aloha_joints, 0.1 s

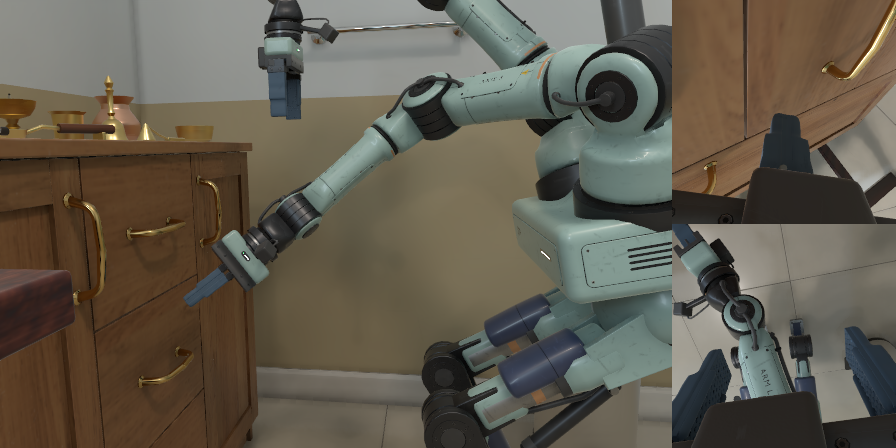R joints -25 28 -3 69 -21 80 23, 419 -93 524, 0 0 -100, 0 -100 0, 94. L joints -51 95 -68 74 -41 15 12, 543 79 217, 70 45 -55, -61 0 -79, 0. Torso joints 154. Camera 172 863 457, 16 -98 -14, -99 -16 -2
[-0.892, 1.658, -1.189, 1.287, -0.709, 0.262, 0.217, 0.00, -0.429, 0.484, -0.060, 1.210, -0.374, 1.394, 0.398, 1.00, 0.154]

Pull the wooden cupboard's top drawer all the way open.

[-0.906, 1.695, -1.244, 1.287, -0.516, 0.238, 0.073, 0.35, -0.430, 0.484, -0.060, 1.209, -0.374, 1.395, 0.398, 1.00, 0.154]
